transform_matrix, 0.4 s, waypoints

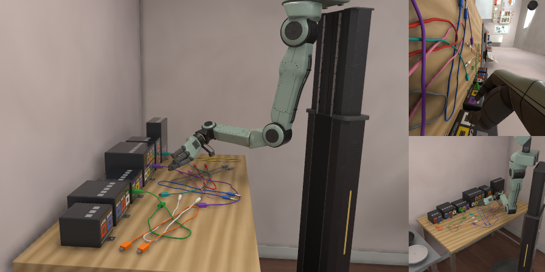R 518 -248 80, 80 -16 -57, 26 96 10, 16, tips 19 31 148, 20 81 150, 8 52 89, -14 49 80. Base. Camera 862 1182 525, -32 -93 -20, -95 32 1
matrix: -0.536 0.256 0.805 0.518 0.223 0.962 -0.157 -0.248 -0.814 0.095 -0.572 0.080; gripper: 0.016; thumb: 0.019 0.031 0.148; index: 0.020 0.081 0.150; middle: 0.008 0.052 0.089; ring: -0.014 0.049 0.080
base: 0.000 0.000 0.000

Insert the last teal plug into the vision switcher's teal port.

matrix: -0.616 0.049 0.787 0.547 0.068 0.998 -0.008 -0.117 -0.785 0.049 -0.617 0.063; thumb: 0.019 0.032 0.148; index: 0.020 0.082 0.149
